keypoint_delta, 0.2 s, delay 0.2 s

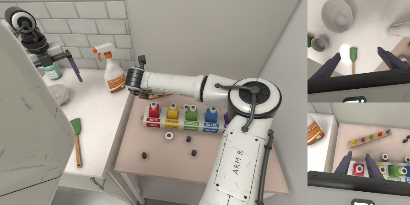R -35 528 515, 13 81 57, 97 0 -23, 47. L -397 440 491, 0 100 0, 84 0 55, 128. Base. Camera 1538, -4 76 65, 100 6 0

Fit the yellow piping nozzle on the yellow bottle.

R491510599522510483492510479 L500500500 B500500500
